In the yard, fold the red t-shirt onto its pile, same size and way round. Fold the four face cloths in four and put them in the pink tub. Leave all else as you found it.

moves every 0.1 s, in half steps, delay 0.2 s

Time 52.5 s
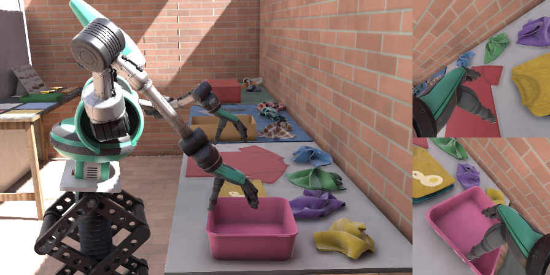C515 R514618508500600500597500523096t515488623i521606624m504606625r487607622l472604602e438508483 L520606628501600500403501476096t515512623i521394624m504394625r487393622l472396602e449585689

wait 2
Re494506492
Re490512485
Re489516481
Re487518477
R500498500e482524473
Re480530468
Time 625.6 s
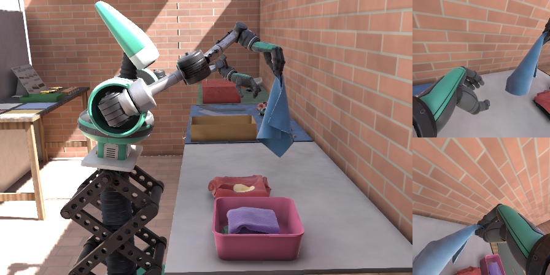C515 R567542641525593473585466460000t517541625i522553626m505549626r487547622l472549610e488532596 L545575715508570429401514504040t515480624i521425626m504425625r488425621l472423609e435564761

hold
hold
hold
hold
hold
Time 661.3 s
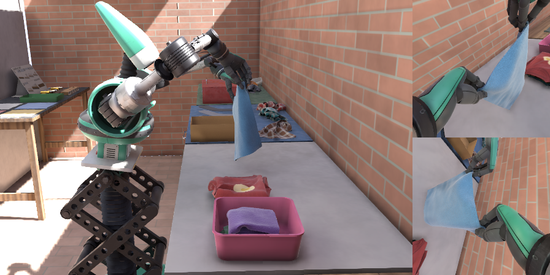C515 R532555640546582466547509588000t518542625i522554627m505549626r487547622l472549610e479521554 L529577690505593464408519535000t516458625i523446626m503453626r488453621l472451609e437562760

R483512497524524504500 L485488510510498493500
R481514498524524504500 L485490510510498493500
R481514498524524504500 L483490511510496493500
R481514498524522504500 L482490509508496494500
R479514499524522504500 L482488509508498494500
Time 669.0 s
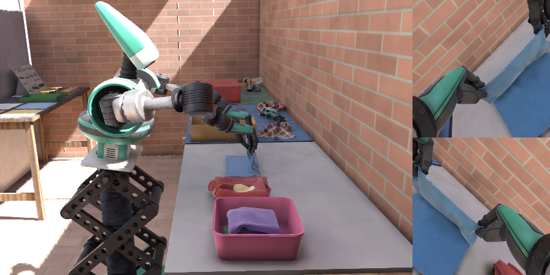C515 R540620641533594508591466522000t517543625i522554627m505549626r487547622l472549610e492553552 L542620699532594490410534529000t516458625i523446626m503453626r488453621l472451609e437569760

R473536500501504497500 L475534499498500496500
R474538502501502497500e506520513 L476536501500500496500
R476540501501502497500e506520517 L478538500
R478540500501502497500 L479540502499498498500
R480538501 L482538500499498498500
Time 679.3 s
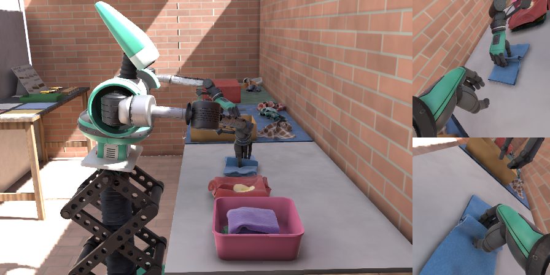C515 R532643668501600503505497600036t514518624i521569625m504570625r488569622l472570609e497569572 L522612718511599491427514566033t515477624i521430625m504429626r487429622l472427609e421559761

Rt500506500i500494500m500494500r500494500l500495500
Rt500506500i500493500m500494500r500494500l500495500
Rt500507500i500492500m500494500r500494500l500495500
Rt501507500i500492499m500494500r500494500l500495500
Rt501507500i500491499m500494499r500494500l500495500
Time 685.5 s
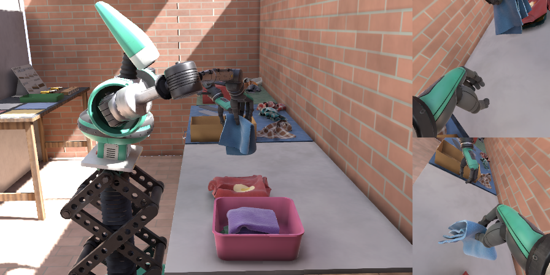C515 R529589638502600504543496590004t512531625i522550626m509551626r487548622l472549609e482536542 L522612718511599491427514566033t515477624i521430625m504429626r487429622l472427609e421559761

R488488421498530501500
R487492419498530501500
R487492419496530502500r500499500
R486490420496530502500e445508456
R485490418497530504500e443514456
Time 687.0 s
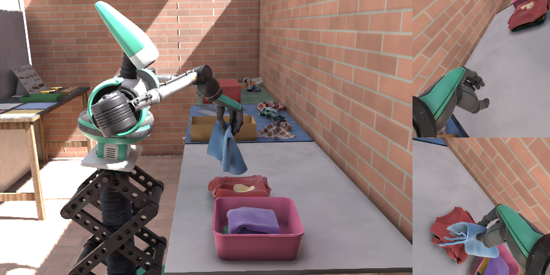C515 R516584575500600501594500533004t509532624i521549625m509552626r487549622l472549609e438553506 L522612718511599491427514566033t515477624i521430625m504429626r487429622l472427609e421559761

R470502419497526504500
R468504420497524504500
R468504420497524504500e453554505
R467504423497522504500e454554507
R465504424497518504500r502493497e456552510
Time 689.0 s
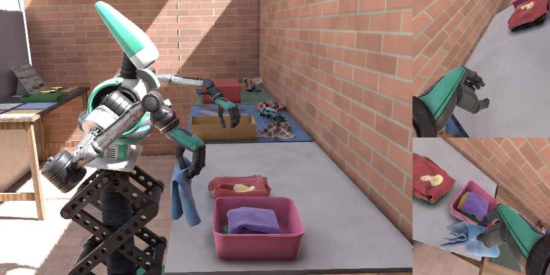C515 R486596514494600501599506491003t508532624i521548625m509552627r488547622l472549609e397595517 L522612718511599491427514566033t515477624i521430625m504429626r487429622l472427609e421559761

hold
hold
hold
hold
hold
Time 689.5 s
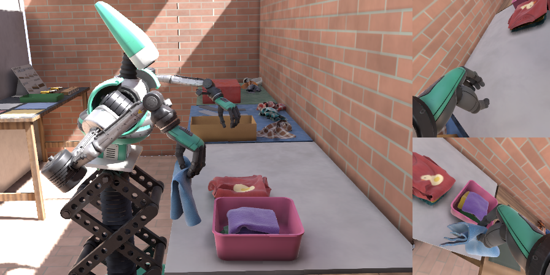C515 R486596514493600501599507491003t508532624i521548625m509552627r488547622l472549609e397595517 L522612717511599491427514566033t515477624i521430625m504429626r487429622l472427609e421559761

R500500500
R503504501
R509512500501498502500
R515518499500496504500
R521522498500496504500
R528522498501496506500
R532518498501498506500e525484483
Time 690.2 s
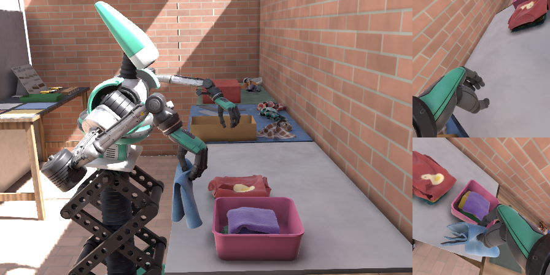C515 R487598514491600501599509493003t508532624i521548625m509552627r488547622l472549609e398594516 L522612718511599491427514566033t515477624i521430625m504429626r487429622l472427609e421559761

R535512499500500509500e534478479
R539508499500500509500
R542504500500500509500
R544504499500500509500
R544504499499500507500
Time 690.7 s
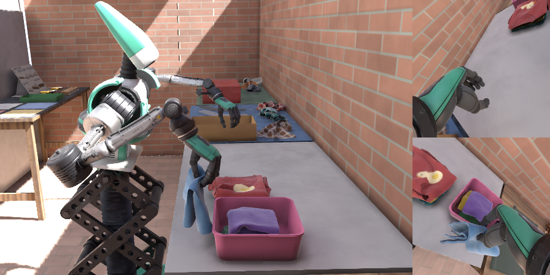C515 R496603513484599501599516495003t508531624i521548625m509552627r488547622l472549609e404588511 L522612718511599491427514566033t515477624i521430625m504429626r487429622l472427609e421559761

R541506498501500506500
R541506498501500506500
R541506498501500506500
R541506498501500506500
R541508498499500507500
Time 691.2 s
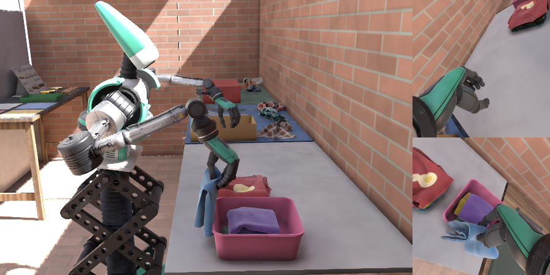C515 R507604513477597501597523495003t508531624i521548625m509552627r488546622l472549609e415577506 L522612718511599491427514566033t515477624i521430625m504429626r487429622l472427609e421559761

R540510500499500507500
R539510499501500506500
R539512499501500506500
R539514499501500506500
R537516498499500507500
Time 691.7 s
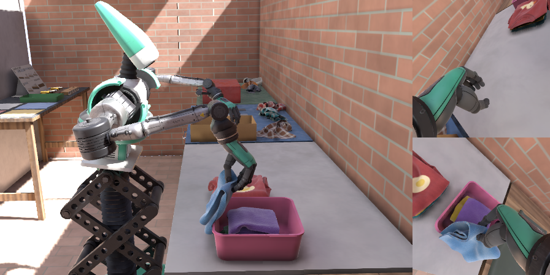C515 R517607512470595502595530495003t508531624i521548625m509552626r488546622l472549609e426567504 L522612718511599491427514566033t515477624i521430625m504429626r487429622l472427609e421559761

R533514499500500504500
R527512500500500504500
R520510499
R513506498
hold
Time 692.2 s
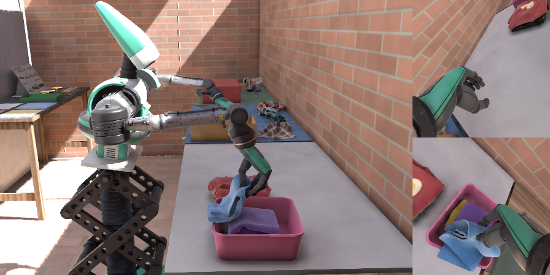C515 R526610512465594502593535496003t508531624i521547625m509552626r488546622l472549609e436559506 L522612718511599491427514566033t515477624i521430625m504429626r487429622l472427609e421559761

R500500500
hold
hold
R504500500
R511500499499500503500
R517502498
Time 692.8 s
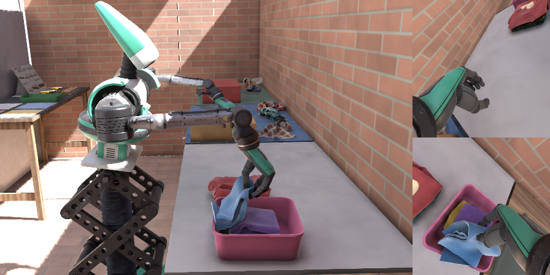C515 R527611512465594502593535495003t508531624i521547625m509552626r488546622l472549609e438558506 L522612718511599491427514566033t515477624i521430625m504429626r487429622l472427609e421559761

R521502501501500502500
R522502500501500502500
R522502500499500503500
R521504498499500503500
R521504498499502503500
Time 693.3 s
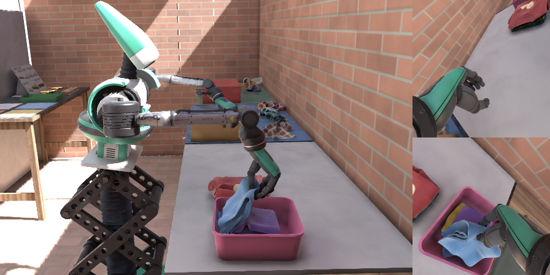C515 R532612512463593502593537496003t508531624i521547625m509552626r488546622l472549609e443555507 L522612718511599491427514566033t515477624i521430625m504429626r487429622l472427609e421559761

R517502498501502502500
R512500501501500502500
hold
hold
hold
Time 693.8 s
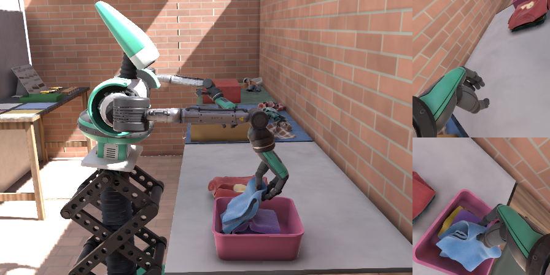C515 R536613511461592502592539495003t508531624i521547625m509552626r488546622l472549609e449553510 L522612718511599491427514566033t515477624i521430625m504429626r487429622l472427609e421559761

hold
hold
R506496499500496500500
R513492500500492500500
R518492500500490500500
R521496501500488500500
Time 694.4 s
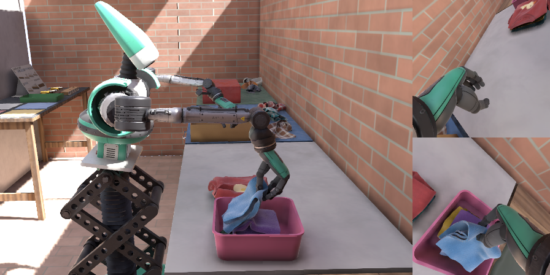C515 R537612511461592502592539497003t508531624i521547625m509552626r488546622l472549609e450553510 L522612717511599491427514566033t515477624i521430625m504429626r487429622l472427609e421559761

R522502500500486500500
R522508500500486500500
R518516500500486500500
R515522499500488500500
R508524498
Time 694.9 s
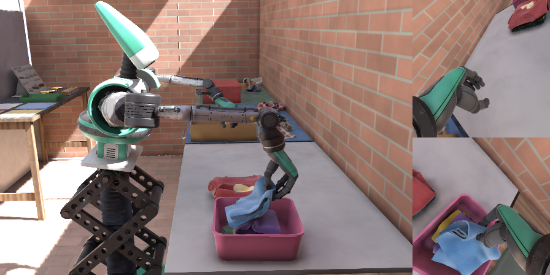C515 R543613511461592497592539508003t509531624i521548625m509552626r488546621l472549609e456552513 L522612718511599491427514566033t515477624i521430625m504429626r487429622l472427609e421559761

R503524501499496498500
R500522500
R500520500499498498500
R500516500
R500512500
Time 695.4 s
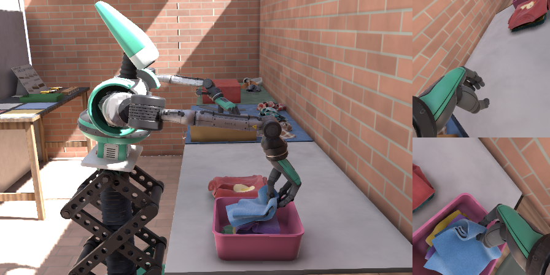C515 R544619511462592495592538512004t509531624i521548625m509552626r488546621l472549609e458553514 L522612718511599491427514566033t515477624i521430625m504429626r487429622l472427609e421559761

R500506500502500499500
hold
hold
hold
R500498500499500498500t510538483i497482491m496489494r500499498l500501500
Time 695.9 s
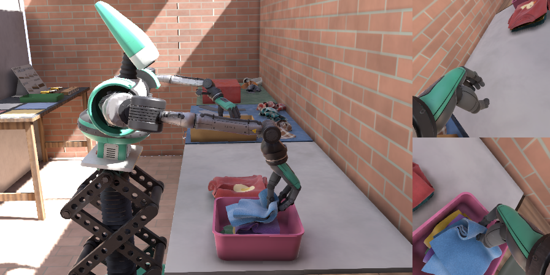C515 R544621511463593495592537513004t509531624i521548625m509552626r488546621l472549609e458554514 L522612718511599491427514566033t515477624i521430625m504429626r487429622l472427609e421559761

R500496500500500496500t508522492i499499498m495500497r499510501l498508501
R502496499501500493500t506499499i500515501m497514499r499521502l498519501
R502494499501500493500t506488500i500523500m499518500r500523501l500521500
R502494499501500493500t506485501i499521499m500515499r501515499l501514499
R503494501500500491500t503487500i499516498m499511499r501509499l501508499
R503496501500500491500t501496500i500505500m500505499r500505499l501506499
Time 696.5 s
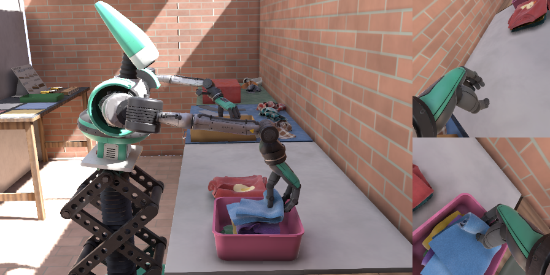C515 R545621511467594496593534513018t513530624i521562626m505564626r487564623l471566610e456555512 L522612718511599491427514566033t515477624i521430625m504429626r487429622l472427609e421559761

R500496500501500493500t500501500i500499501m500501500r500503500
R500496500502500495500
R502496499502500495500i500498500
R500496500502500495500
R500498500500500496500
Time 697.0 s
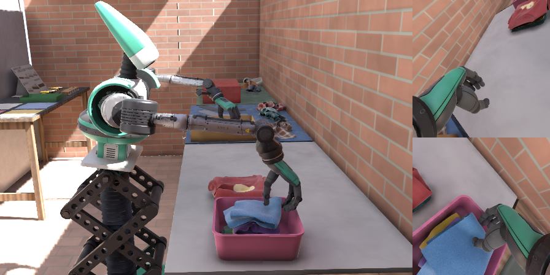C515 R546620511473596496595527513039t516520624i521574626m504573625r488574622l473576609e453555511 L522612718511599491427514566033t515477624i521430625m504429626r487429622l472427609e421559761

hold
hold
hold
R502490499501500497500
R502478499502500495500
